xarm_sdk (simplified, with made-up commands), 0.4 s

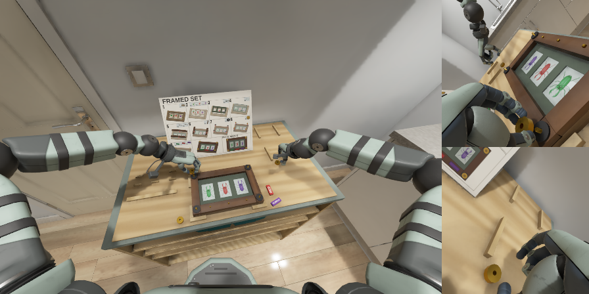R 565 -280 904, -1 0 -100, 100 -8 -1, 24, tips 14 14 91, 13 65 92, 5 36 62, -8 34 55. L 472 117 941, 1 -13 -99, -20 97 -13, 17, tips 12 -24 104, 20 -52 105, 5 -54 105, -9 -36 47. Base. Head 0 47. Camera 135 -2 1450, 68 0 -74, 0 -100 0
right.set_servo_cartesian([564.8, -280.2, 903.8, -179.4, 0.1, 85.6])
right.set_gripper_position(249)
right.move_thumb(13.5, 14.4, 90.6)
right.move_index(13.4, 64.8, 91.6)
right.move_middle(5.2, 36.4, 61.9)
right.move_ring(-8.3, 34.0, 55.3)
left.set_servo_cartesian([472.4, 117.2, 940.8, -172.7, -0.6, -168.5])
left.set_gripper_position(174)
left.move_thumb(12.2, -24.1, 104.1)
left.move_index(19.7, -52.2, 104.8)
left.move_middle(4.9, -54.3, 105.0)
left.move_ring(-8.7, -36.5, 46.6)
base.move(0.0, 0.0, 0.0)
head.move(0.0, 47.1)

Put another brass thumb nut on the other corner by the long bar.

right.set_servo_cartesian([563.8, -279.0, 904.8, -179.4, 0.2, 85.6])
right.set_gripper_position(253)
right.move_thumb(13.5, 14.7, 91.1)
right.move_index(13.4, 64.9, 91.6)
right.move_middle(5.2, 36.3, 61.9)
right.move_ring(-8.2, 34.0, 55.4)
left.set_servo_cartesian([471.8, 114.6, 934.4, -172.4, -0.6, -168.9])
left.set_gripper_position(14)
left.move_thumb(12.2, -36.4, 101.1)
left.move_index(19.5, -47.3, 103.9)
left.move_middle(5.2, -47.2, 102.6)
left.move_ring(-9.0, -35.8, 47.2)
base.move(-0.1, 0.0, 0.0)
